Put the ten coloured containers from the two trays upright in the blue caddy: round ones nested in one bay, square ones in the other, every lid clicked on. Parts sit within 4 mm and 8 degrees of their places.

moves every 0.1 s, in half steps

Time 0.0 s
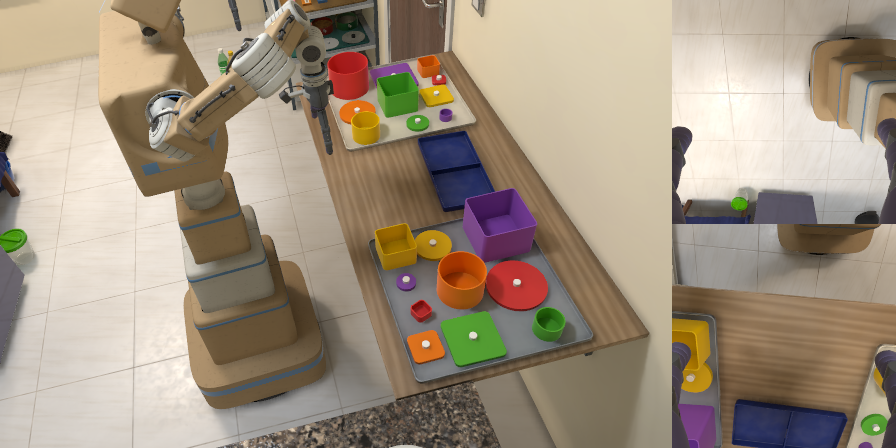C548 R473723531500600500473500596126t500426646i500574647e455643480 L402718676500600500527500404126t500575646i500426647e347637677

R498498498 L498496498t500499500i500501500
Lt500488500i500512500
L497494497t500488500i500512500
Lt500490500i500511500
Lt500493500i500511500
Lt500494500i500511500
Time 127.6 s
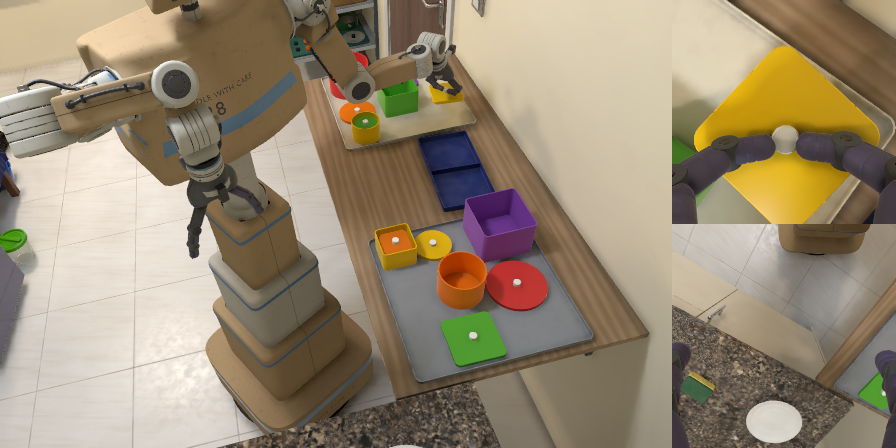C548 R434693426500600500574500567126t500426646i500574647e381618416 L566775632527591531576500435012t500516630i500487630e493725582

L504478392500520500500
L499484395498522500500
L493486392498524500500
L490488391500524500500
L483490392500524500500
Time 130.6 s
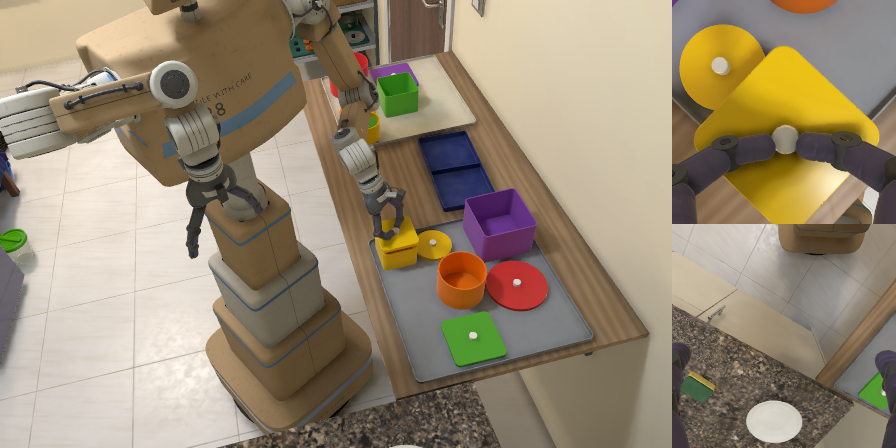C548 R433692426500600500574500567126t500426646i500574647e381618416 L515773487535591479448500415012t500516630i500487631e496725566

L500496502500502500500i500508495
hold
L498500502
L495506503497500495500
L492512506494500490500
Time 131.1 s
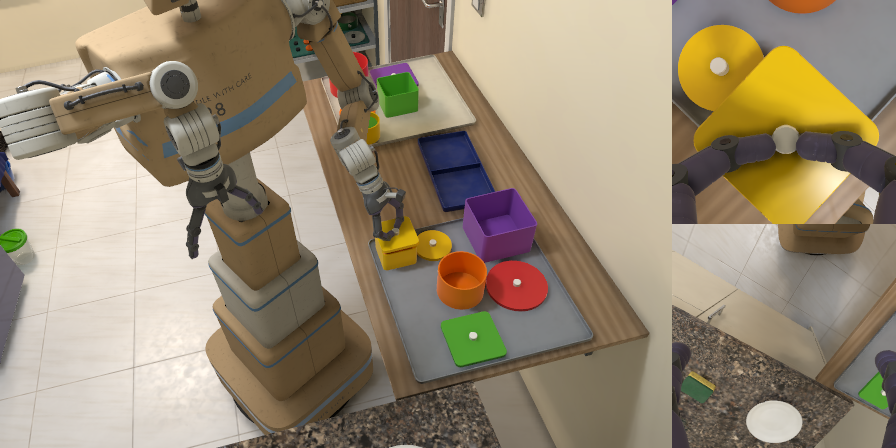C548 R433693425500600500574500567126t500426646i500574647e381618416 L515774487536591478447500415012t500516630i500487630e497725566

L494514507494500490500
L497512503495500495500
L500506502
L502502500502500502500
L502504498506500508500
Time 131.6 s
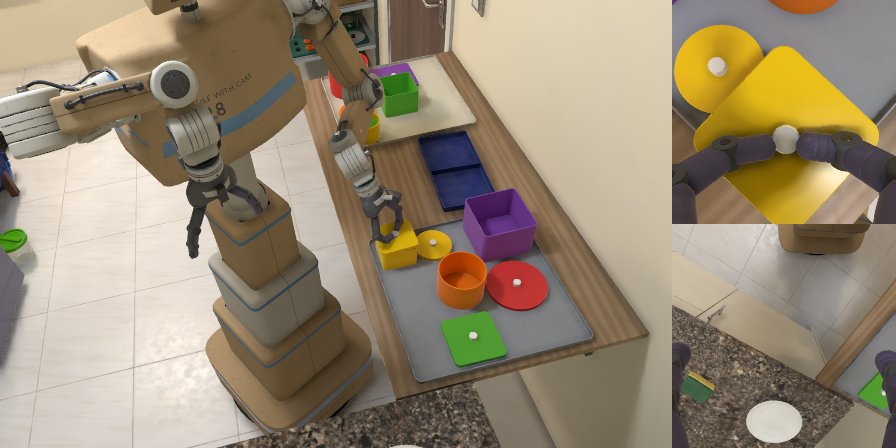C548 R433693426500600500574500567126t500426646i500574647e381618416 L515777488540588475447500415012t500516630i500487630e499724568

L500508500508500512500
L500514502
L500518502
L499520504
L499526504t500495499i500511496
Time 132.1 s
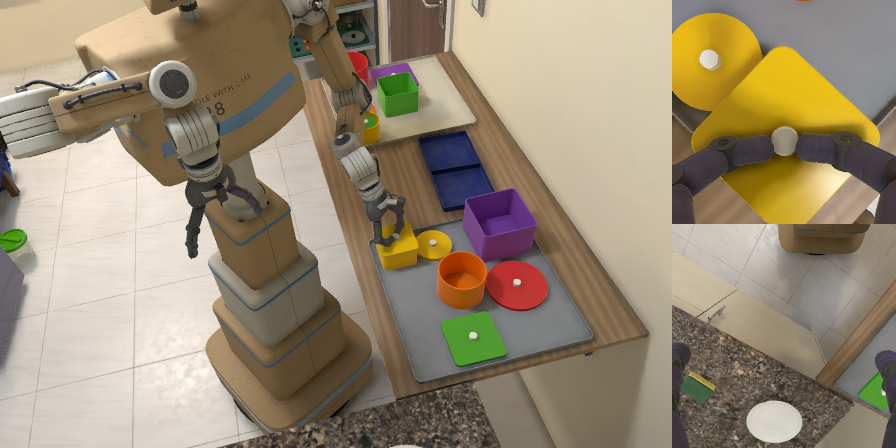C548 R433692426500600500574500567126t500426646i500574647e381618416 L515779487535591478447499415013t500515628i500486628e492727567

Lt500493498i500513496
Lt500492498i500515495
Lt500491497i500516494
Lt500490496i500518492
L499518506
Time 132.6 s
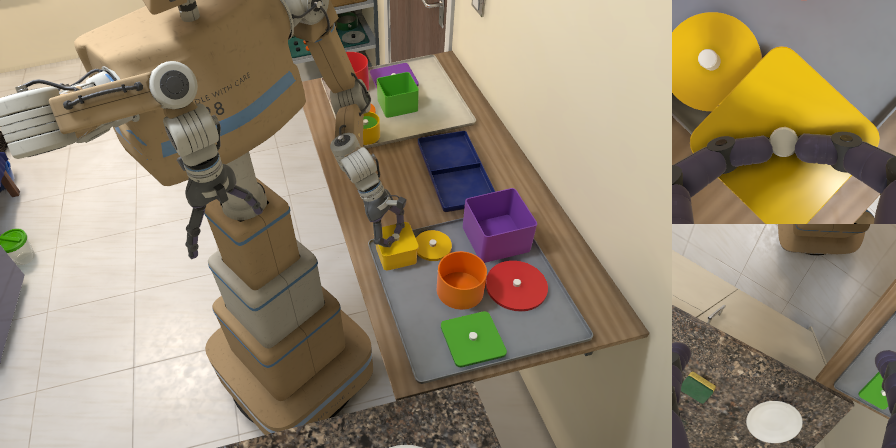C548 R433693425500600500574500567126t500426646i500574647e382618416 L515780487535591478447499415013t500515627i500485628e491727566

L499502506
L501484506
L506462510500498500500
L516442520500494500500
L534438542500486498500t500490495i500516491
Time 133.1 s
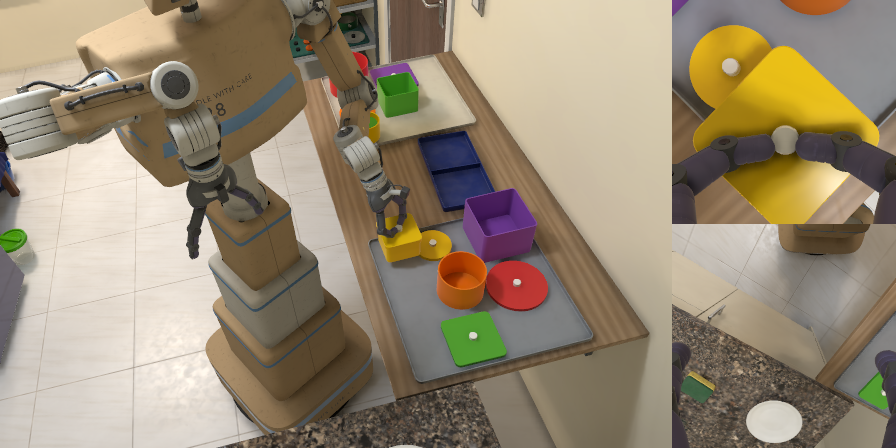C548 R433693425500600500574500567126t500426646i500574647e381618416 L518771490535591480450500413012t500515629i500487630e496725568

L552442561498480498500t500489494i500517490
L560454571500478500500i500518489e513492542
L561466577500474500500
L561472583500472500500
L558476587500472500500
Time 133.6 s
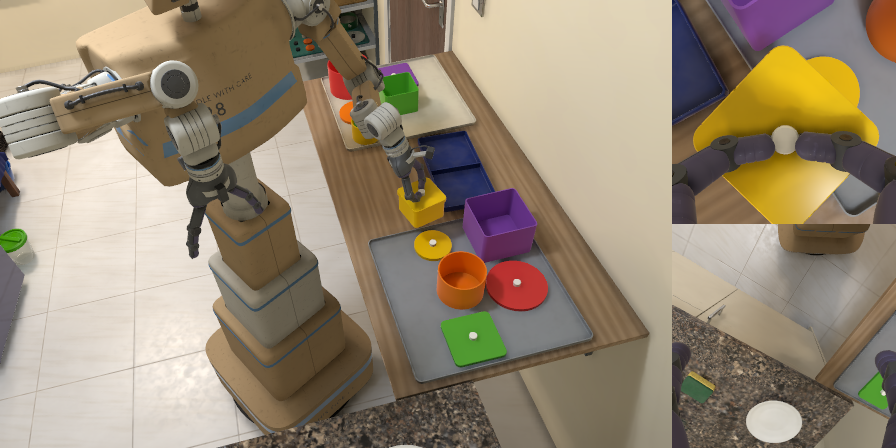C548 R433692426500600500574500567126t500426646i500574647e381618416 L535761511539591487471499404012t500515630i500487630e500722580

L552480589502472498500
L549480593502472498500
L543484594500472498500
L538486597502472498500
L531488599502472500500
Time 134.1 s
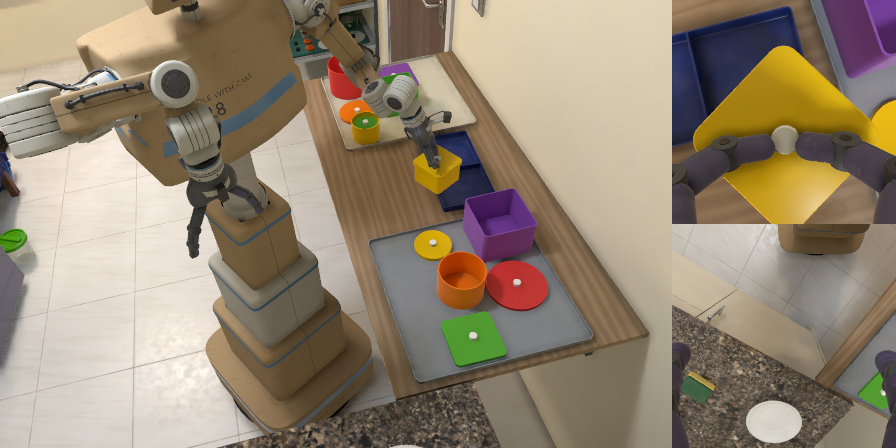C548 R433692426500600500574500567126t500426646i500574647e381618416 L547757537541591498496500400012t500515630i500487630e498719594

L525488600500472500500
L518490602502470498500
L513490607502470498500
L507492608502470498500
L501492607502470500500
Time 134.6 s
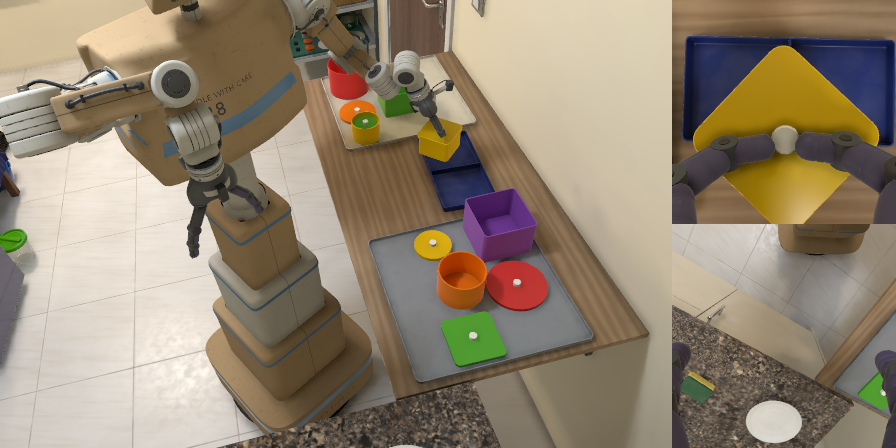C548 R434692426500600500574500567126t500426646i500574647e381618416 L551755565540591509523499403012t500515630i500487630e491716606

L495492605502470500500
L491492606502470498500
L485492605502470498500
L481492604502468500500
L476492605502468500500
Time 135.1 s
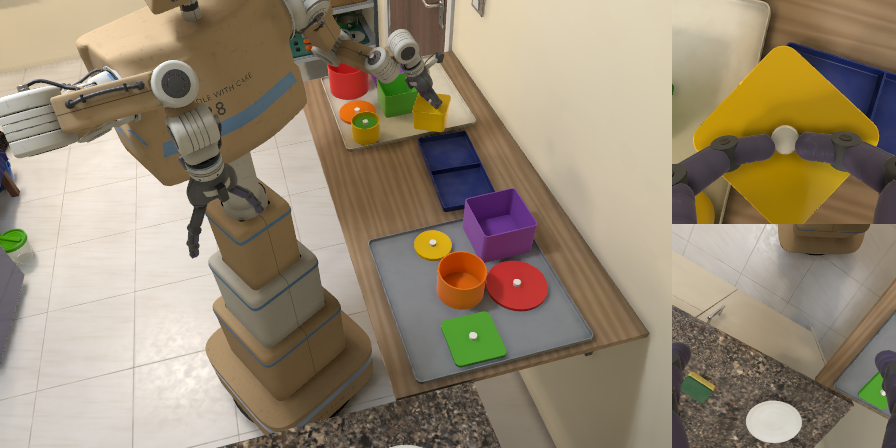C548 R434692426500600500574500567126t500426646i500574647e381618416 L548753594535592519549499413012t500515630i500487630e479714614

L471492602502470500500
L469492602502470500500e456502504
L465494603502470500500e456508494
L461494602502472500500e457514482
L459496601502472500500e464514478
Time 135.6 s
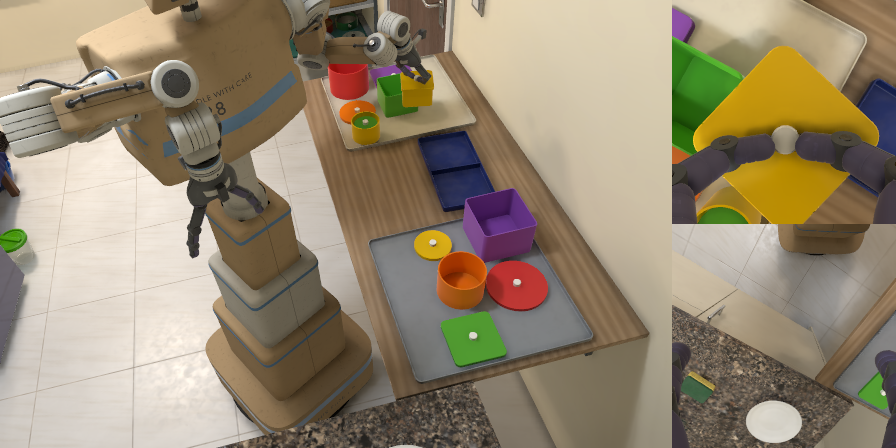C548 R434692426500600500574500567126t500426646i500574647e381618416 L539751621529592527570499429012t500515630i500487630e467716613

L457498601502472500500e475510482
L456498597504474501500e484514478
L455500590504476501500e492516474
L457504581502480500500e501514478
L469510557502486500500
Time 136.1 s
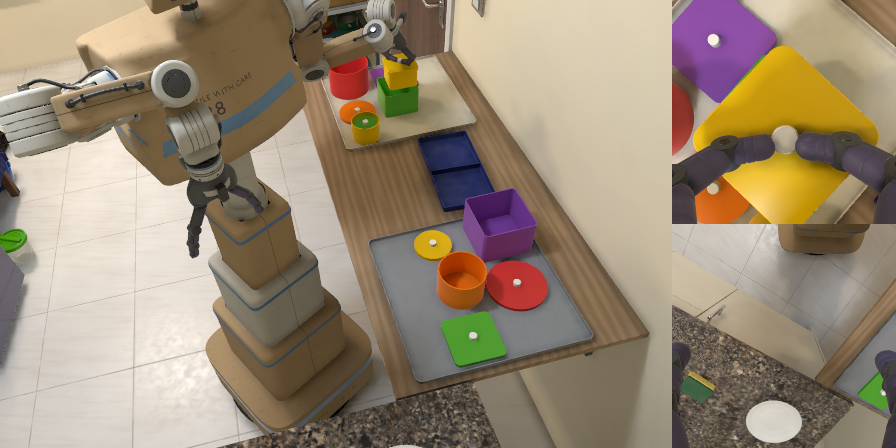C548 R434692426500600500574500567126t500426646i500574647e381618416 L529751645523591533583499445012t500515630i500487630e464720606

L480514534502492500500
L489510514
hold
hold
hold
L498498500500498500500
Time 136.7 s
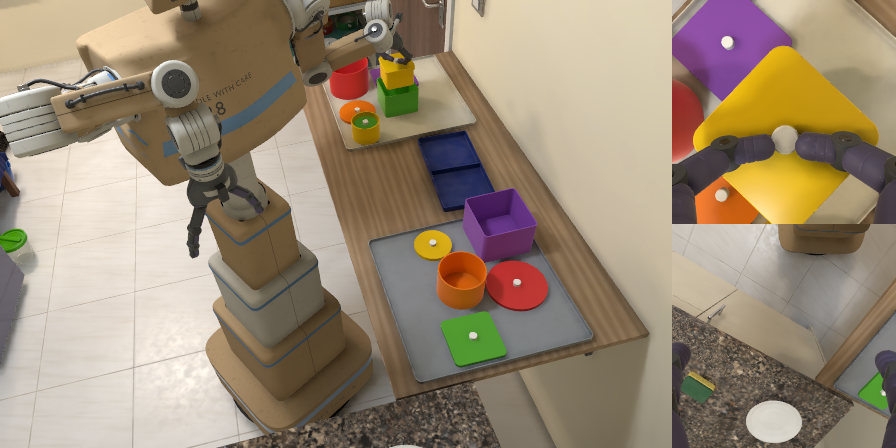C548 R434693426500600500574500567126t500426646i500574647e381618416 L527753648522591535584500447012t500515630i500487630e465722603

L498504500
L500520502500500500500
L500538502
L500550500
L498554500
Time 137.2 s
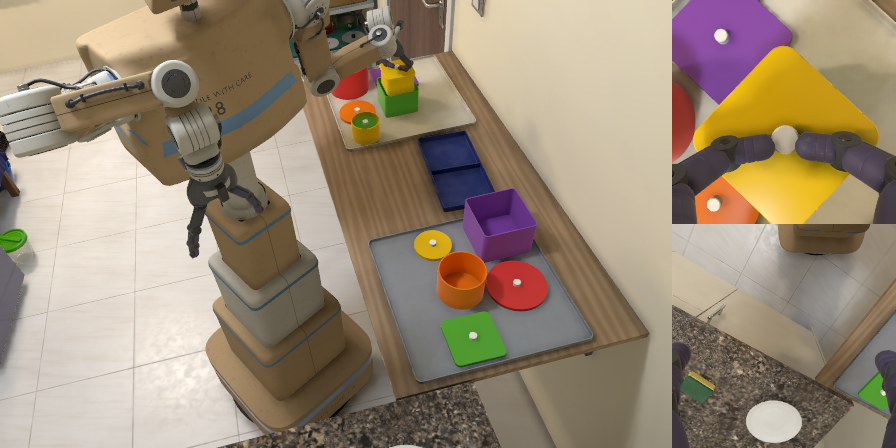C548 R434692426500600500574500567126t500426646i500574647e381618416 L528761649522591534585500447012t500515630i500487630e471726593

L498556500
L496554499
L496548499
L496540499
L496524499
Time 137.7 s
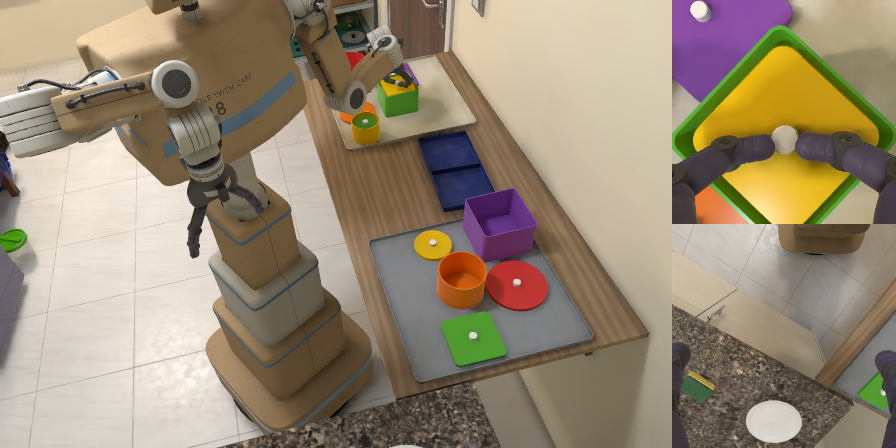C548 R434693426500600500574500567126t500426646i500574647e381618416 L528776648522591534585500447012t500515630i500487630e488728572

L496512499
hold
Lt500493496i500512493
L498494502t500498499i500503499
Lt500502500i500499500
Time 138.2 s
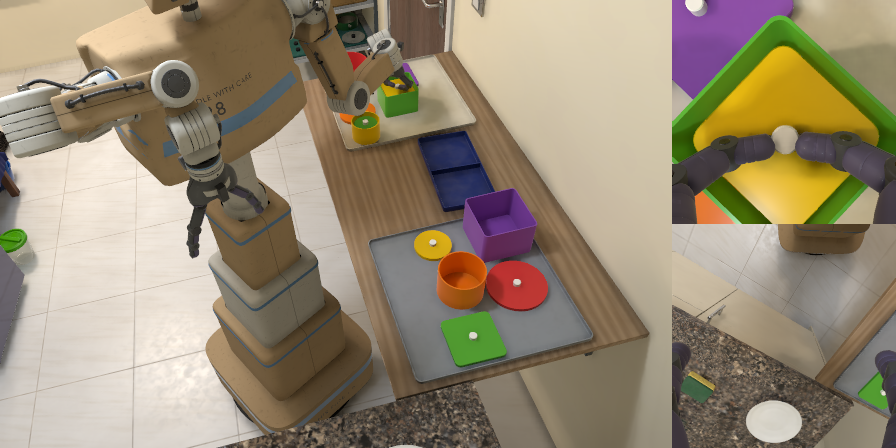C548 R434692426500600500574500567126t500426646i500574647e381618416 L528778648522591535585500447012t500515630i500487630e489727571

Lt500504500i500496500
Lt500504500i500496500
hold
Lt500501500i500497500
L498488500
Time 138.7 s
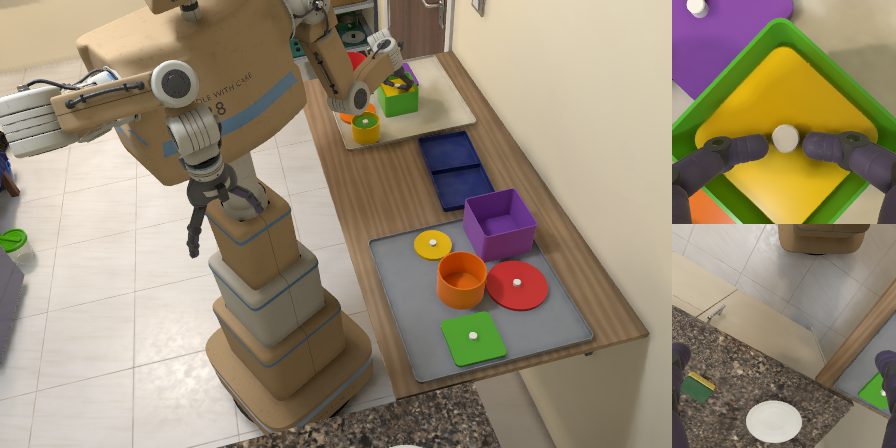C548 R434692426500600500574500567126t500426646i500574647e381618416 L528777648522591535585500447021t500520630i500482631e489727571

L500466498
L507452485500506500500
L528460455500518498500
L541478437500522498500
L528488457500516500500e465504509
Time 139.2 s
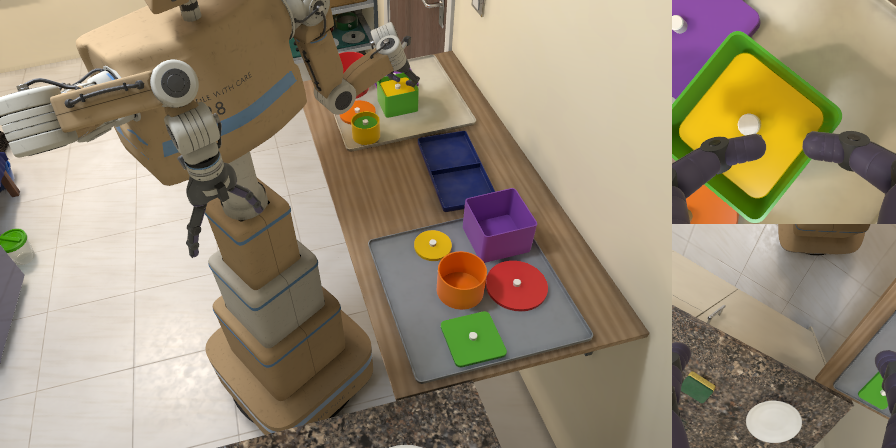C548 R433692426500600500574500567126t500426646i500574647e381618416 L534769640526591534579500439023t500520630i500481631e479729578

L507496485e467504501
Le475504494
L498496502e480504489
L498496500e482502490
Le484502488
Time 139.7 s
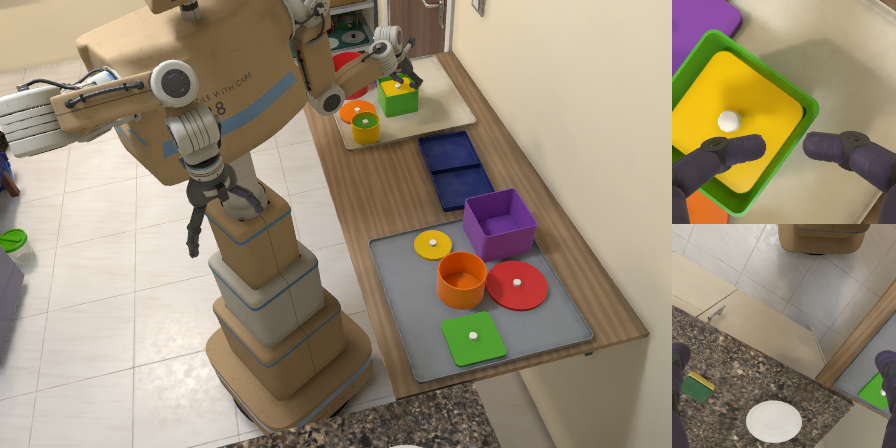C548 R433692426500600500574500567126t500426646i500574647e381618416 L535769638526591532577501437023t500520630i500481631e472730578

hold
L509496479500508498500t500503500i500497500e489502487
L529496443500520498500e481502483
L542498415500530498500t500502500e479502485
L542500403501534496500e481502485
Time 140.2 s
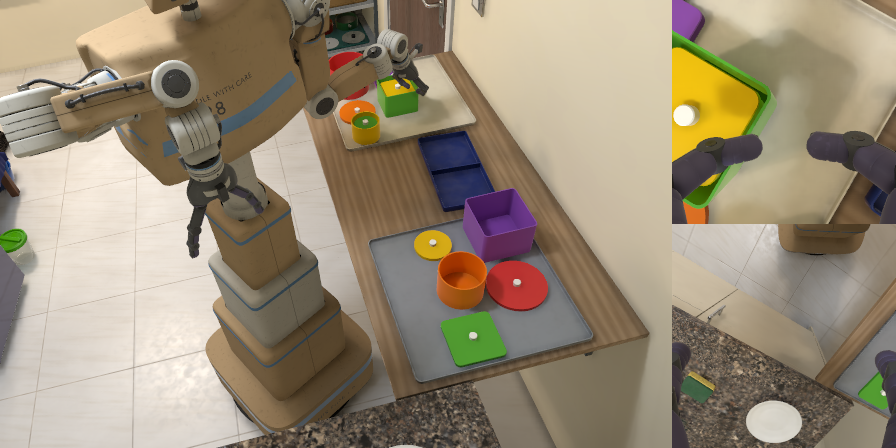C548 R434693426500600500574500567126t500426646i500574647e381618416 L541769627530591529569501427028t500523630i500478631e467730576

L537500400501534496500e481500485
L529502398501534496500
L525502397501536496500
L519504396498536498500
L515504397498536498500
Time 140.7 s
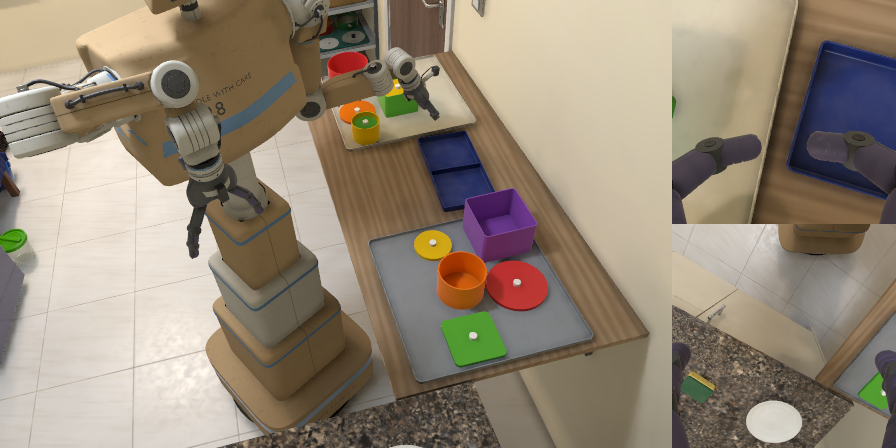C548 R433693426500600500574500567126t500426646i500574647e381618416 L549770599540590519542501409028t500523630i500478631e461730574

L509504395499536496500
L504506392499538496500
L501506396500538498500
L497506395500538498500
L494506400498536498500
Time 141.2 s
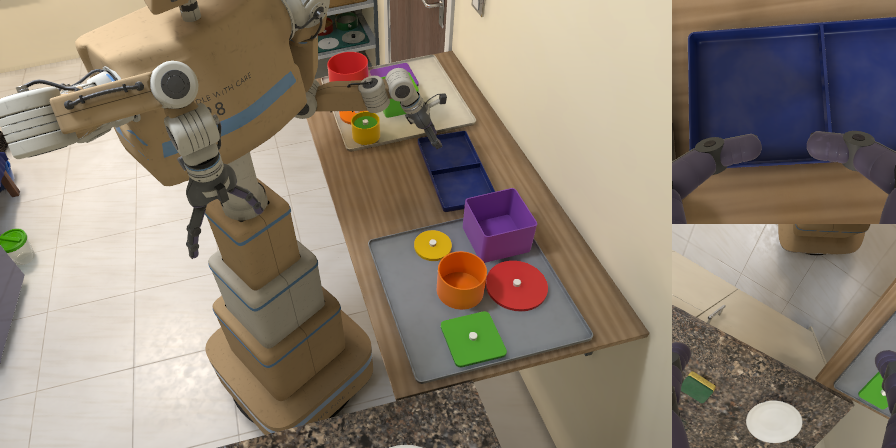C548 R433693426500600500574500567126t500426646i500574647e381618416 L551772573546588507512501401028t500523630i500478631e458729577

L493506396497538497500e500502492
L489506395498538498500e503502495
L486508398498536498500e508502490
L486508397498536498500e510502484
L485510402498534498500e513504480
